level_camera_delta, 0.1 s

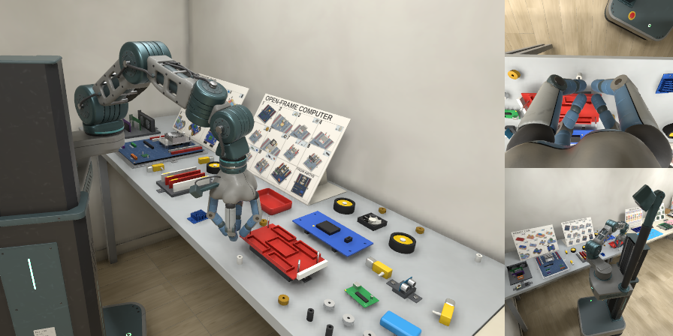R -17 476 758, 5 100 4, 12 -4 99, 20, tips 0 -19 157, 19 0 157, 0 19 157, -19 0 158. Base. Camera 558, 2 39 92, 100 -5 0

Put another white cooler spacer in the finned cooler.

R509511487506502492501i500500500m500500500r500500500 B500500500
